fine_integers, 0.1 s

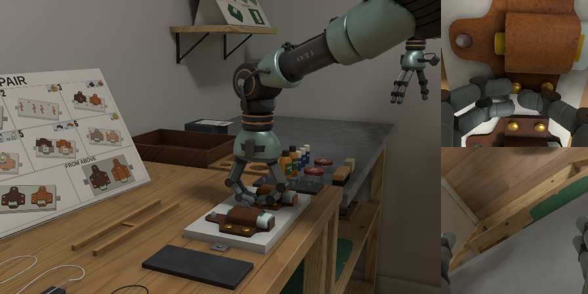R 546 -237 154, 0 0 -100, 0 100 0, 126, tips 0 -75 146, 12 74 147, -12 74 147. L 329 556 23, 0 0 -100, -87 -50 0, 3, tips 0 12 130, 12 -11 131, -12 -7 129. Base. Camera -329 1079 326, 81 -54 -22, -56 -83 0
54572,-23678,15355,1,-31400,31,12610,0,-7490,14558,1152,7364,14674,-1151,7364,14674,32904,55635,2294,-27166,15743,-39,311,0,1158,12958,1152,-1061,13083,-1152,-665,12944,0,0,0

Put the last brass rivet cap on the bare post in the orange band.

54588,-23642,15337,2,-31385,32,12610,0,-7487,14560,1152,7360,14675,-1151,7360,14675,32844,55663,2188,-27175,15740,-25,153,0,1059,12957,1152,-961,13082,-1152,-676,12938,12,-3,0
